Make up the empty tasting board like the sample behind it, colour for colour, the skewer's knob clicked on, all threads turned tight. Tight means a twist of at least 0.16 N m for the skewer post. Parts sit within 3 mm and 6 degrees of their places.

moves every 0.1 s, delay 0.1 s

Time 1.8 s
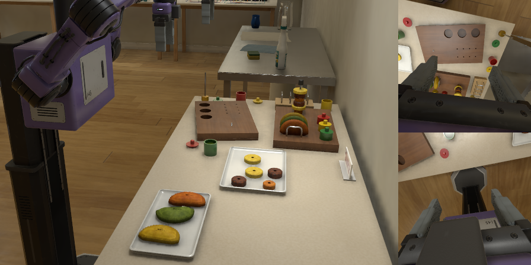C523 R478571589500600500482500402094e444535515 L512566682500600500518500598094e438517644

R500473500e500473499 L500473500e500472499
R500475500e501473499 L500475500e500472499
R500480500e502476498 L500480500e500474498
R500487499e502483498 L500487499e500481498
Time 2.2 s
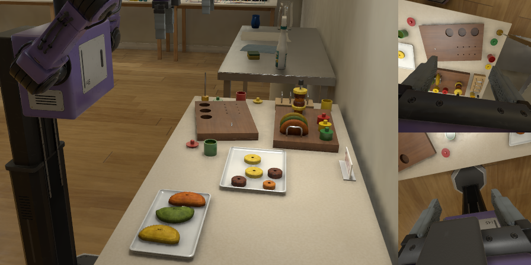C523 R478562589500600500482500402094e444526515 L512557682500600500518500598094e438508644

hold
hold
R500499500 L500499500
hold
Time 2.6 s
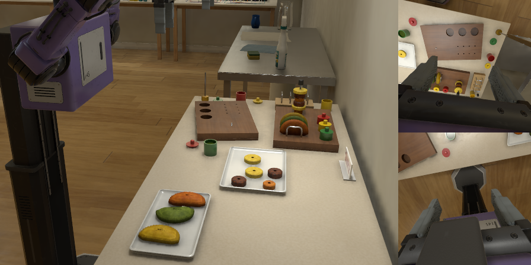C523 R478559588500600500482500402094e444522514 L512554682500600500518500598094e438503643

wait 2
R503500500500500498500
R509501499500500495500
R517502498500499491500
R526502497500499486500
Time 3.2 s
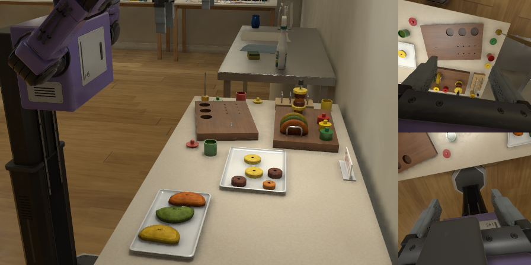C523 R479559588502600500482500402094e444522514 L512554682500600500518500598094e438503643

R534501496501498481500
R542499496501497477500
R548495495501496473500
R554490496501495469500
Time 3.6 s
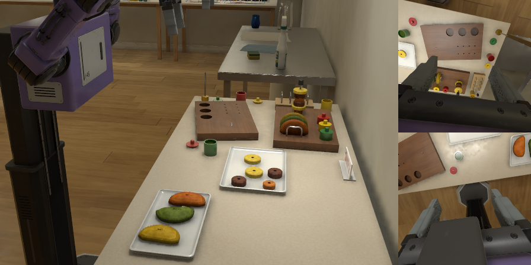C523 R487560588517599501484503401094e444523512 L512554682500600500518500598094e438503643

R557484497501492464500e494500489
R559476500500490461500e492500488
R557468503500487458500e492500487
R552460508500484457500e493502486
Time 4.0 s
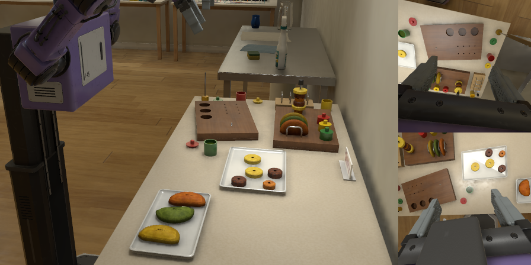C523 R507556586554584504494508401094e442523509 L512554682500600500518500598094e438503643

R545453513500481456500e492503484
R534448519500477455500e492504484
R522446526500474456500e492505483
R509448532500471458500e493506483
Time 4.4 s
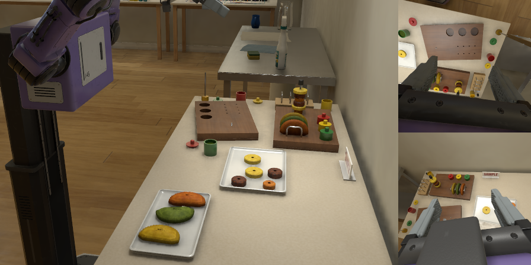C523 R523542589584551518517505402094e440524505 L512554682500600500518500598094e438503643

R495453537501468462500e494507484
R484461539502466467500e494508484
R473473540503463473500e495509485
R465486537502461480500e496510485
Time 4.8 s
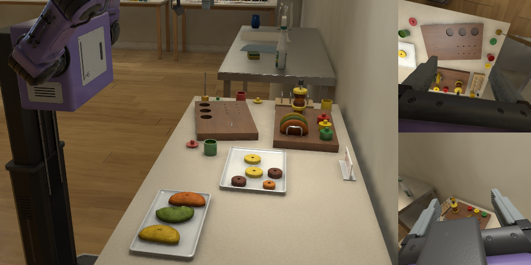C523 R524526600587512547548491413094e438526500 L512554682500600500518500598094e438503643

R459501533499460487500e498510486
R456516527495461494500e499511487
R454531519490462501500e499511488
R455546510485464506500e499511489
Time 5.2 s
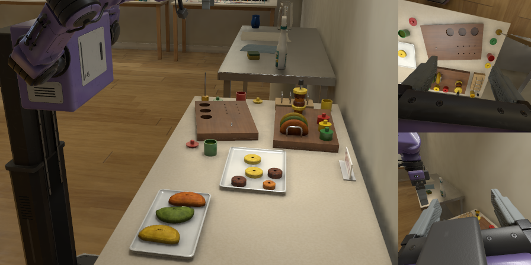C523 R512524612561497579577480440094e437528496 L512554682500600500518500598094e438503643

R457558499479468510500e499511489
R461568488474472512500e499510490
R465576476470477514500e499511490
R471581464466482515500e498509491
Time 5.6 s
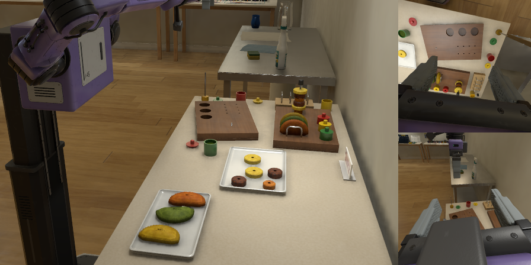C523 R498540614527518595595479476094e436532492 L512554682500600500518500598094e438503643

R477582453463486515500e498508492
R484580444460491515500e498508492
R490575437459496513500e499508494
R495569431459500512500e499507494
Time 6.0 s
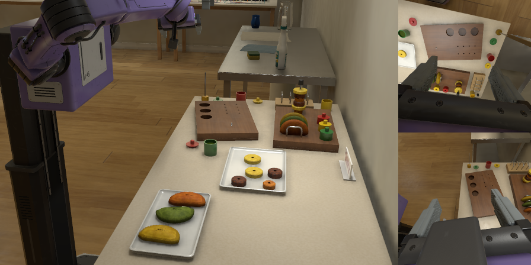C523 R490566601505555583600491500094e436535489 L512554682500600500518500598094e438503643

R499561428460503509500e498506494
R502552427462505507500e498505495
R505543428464507505500e498504496
R506535431467508503500e498505496
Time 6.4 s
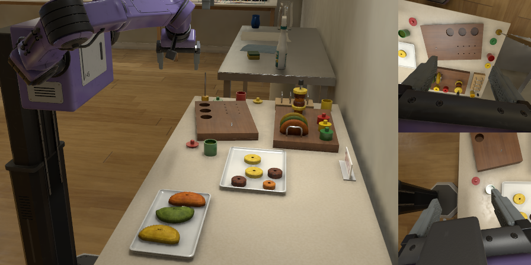C523 R489587579498585553600503500094e435538486 L512554682500600500518500598094e438503643

R507527436470508502500e499504497
R507521443473508500500e499504497
R507515450477507500500e500503498
R506511459481506499500e500503498
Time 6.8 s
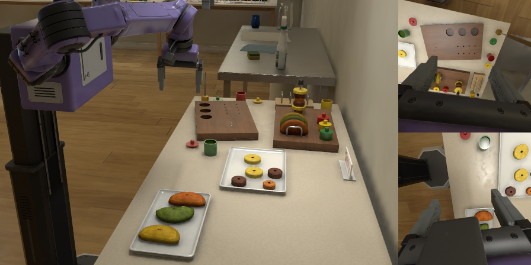C523 R491597558498598521599504490094e434540485 L512554682500600500518500598094e438503644

R505507468485505499500e500501499
R503504477489504499500
R502502486493502499500
hold
